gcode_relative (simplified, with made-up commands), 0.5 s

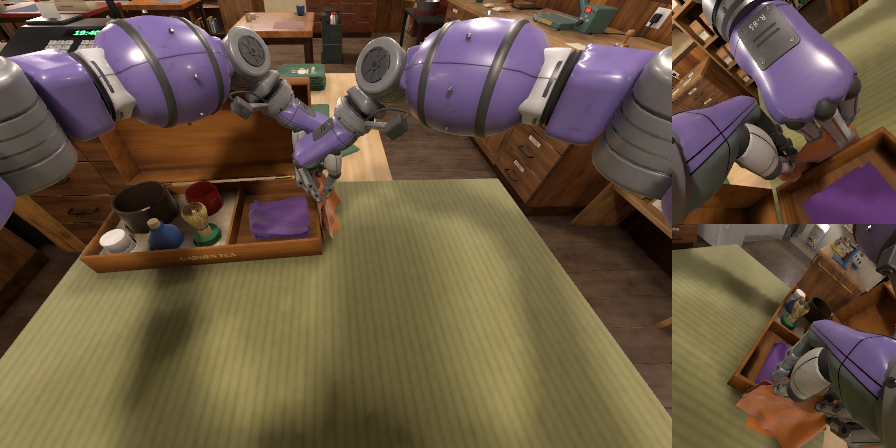R 548 52 118, 0 0 -100, -15 99 0, 0, tips 14 36 125, 23 47 125, 6 50 126, -10 43 56. L 626 64 117, 0 0 -100, -15 99 0, 0, tips 16 -37 124, 24 -49 125, 7 -49 124, -10 -43 56. Base. Head 3 48. Camera 185 4 438, 67 3 -74, 5 -100 0

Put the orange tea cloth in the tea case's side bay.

T1 G91 G1 X-9.1 Y61.2 Z-42.9
T2 G91 G1 X-9.3 Y61.0 Z-42.7 A0.0 B0.0 C0.0 S0.4
